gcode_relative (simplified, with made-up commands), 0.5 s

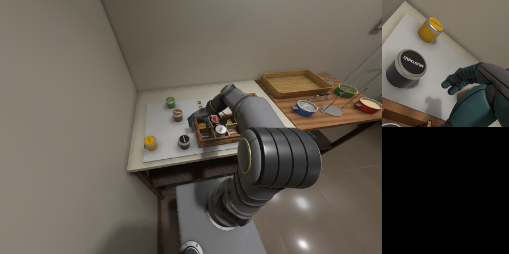R 394 38 108, 1 0 -100, 37 93 0, 67, tips 12 -1 105, 20 79 105, 5 79 105. Base. Camera 14 145 586, 62 -11 -78, -18 -98 0

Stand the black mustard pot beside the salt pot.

G91 G1 X-27.8 Y57.8 Z-15.2 A0.0 B0.0 C-6.1 S66.8
